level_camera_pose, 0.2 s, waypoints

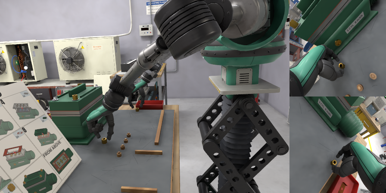R -60 330 1020, 1 100 0, -99 2 -15, 16, tips 15 26 124, 15 69 125, 6 44 74, -10 40 66, -22 39 59. L -172 333 688, 0 100 0, 93 0 -38, 16, tips 15 -25 124, 15 -69 125, 7 -43 74, -10 -40 66, -21 -39 59. Base. Camera 374, -2 27 96, 100 6 0
R485583505501600500401502485016t500500500i500500500m500500500r500500500l500500500 L457583422500600500593500462016t500500500i500500500m500500500r500500500l500500500 B500500500

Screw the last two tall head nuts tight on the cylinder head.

R485586505501600501401501485012t500499500i500499500m500500501r500500501l501500500 L457586422500600500593500462011t500499500i500501500m499500500r500500501l501500500
